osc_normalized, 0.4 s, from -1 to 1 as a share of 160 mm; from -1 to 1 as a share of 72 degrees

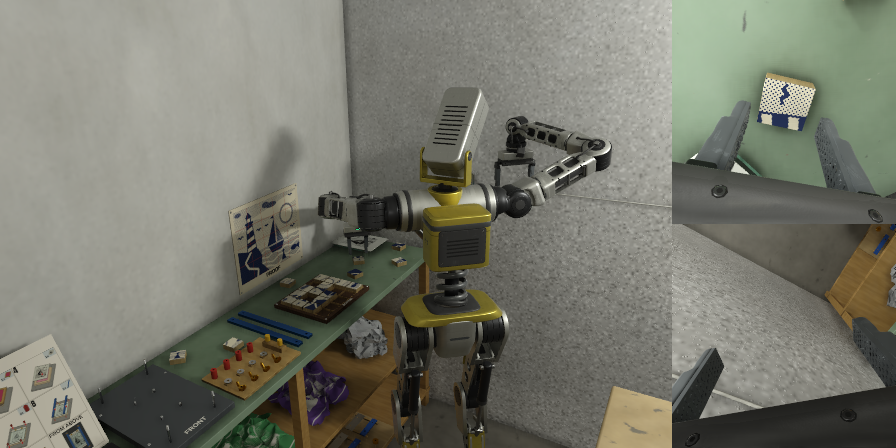R 313 -344 369, 0 0 -100, 0 100 0, 110. L 572 199 53, 0 0 -100, 2 100 0, 56. Base. Camera -1419 471 920, 93 -9 -35, -11 -99 -6

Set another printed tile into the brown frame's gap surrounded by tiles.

[0.000, 0.000, 0.000, 0.000, 0.000, 0.000, -1.00, -0.008, -0.003, -0.057, 0.000, 0.000, 0.000, -0.02, 0.000, 0.000, 0.000]
